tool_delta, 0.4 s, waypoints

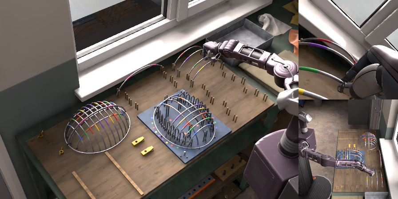R 298 1164 1372, -15 96 23, -51 -27 82, 0, tips 13 31 105, 14 43 105, 5 37 57, -8 34 52, -18 34 47. Base. Camera 1269, 2 73 68, 100 -3 0

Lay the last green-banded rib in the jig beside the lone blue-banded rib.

R500510463t500508497i501496498m500500500r500501498l500500499 B500500499
